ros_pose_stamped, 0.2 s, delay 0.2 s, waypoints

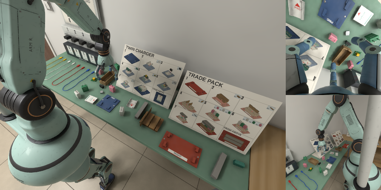R 401 28 990, -1 -1 -100, -2 100 -1, 104, tips 0 -60 146, 52 30 147, -52 30 147. Base. Camera -69 -494 1537, 59 34 -73, 52 -86 2
pose: {position: {x: 0.4007, y: 0.0279, z: 0.9898}, orientation: {x: 0.010, y: -1.000, z: 0.006, w: 0.005}}
gripper: {position: 0.1036}
thumb: {thumb_x: 0.0000, thumb_y: -0.0597, thumb_z: 0.1464}
index: {index_x: 0.0519, index_y: 0.0299, index_z: 0.1468}
middle: {middle_x: -0.0519, middle_y: 0.0299, middle_z: 0.1469}
base: {forward: 0.0000, left: 0.0000, turn_left: 0.000}

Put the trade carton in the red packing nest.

pose: {position: {x: 0.4660, y: 0.1150, z: 0.9572}, orientation: {x: -0.003, y: -1.000, z: 0.001, w: 0.004}}
gripper: {position: 0.1031}
thumb: {thumb_x: 0.0000, thumb_y: -0.0602, thumb_z: 0.1468}
index: {index_x: 0.0518, index_y: 0.0296, index_z: 0.1468}
middle: {middle_x: -0.0518, middle_y: 0.0296, middle_z: 0.1468}
base: {forward: -0.0007, left: 0.0003, turn_left: 0.000}
